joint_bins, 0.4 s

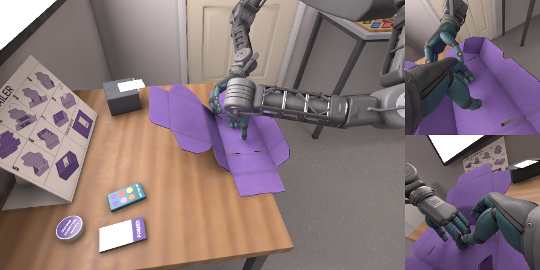R joints 19 28 -71 105 151 34 -50, 426 103 789, 16 85 -51, 99 -15 7, 51, tips 15 13 124, 21 79 125, 4 80 125, -12 80 121. L joints 24 37 -39 93 77 -90 -68, 411 184 752, -17 12 -98, 25 96 8, 52, tips 15 -13 124, 21 -80 126, 4 -81 125, -12 -81 122. Torso joints 327. Base. Camera 742 674 1275, -26 -67 -69, -94 34 2

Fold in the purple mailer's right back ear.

120 144 129 147 124 131 130 138 128 128 128 128 129 128 128 128 128 128 128 128 128 128 128 128 128 128 128 143 128 128 128 128 128 128 128 128 128 128 128 128 128 128 128 128
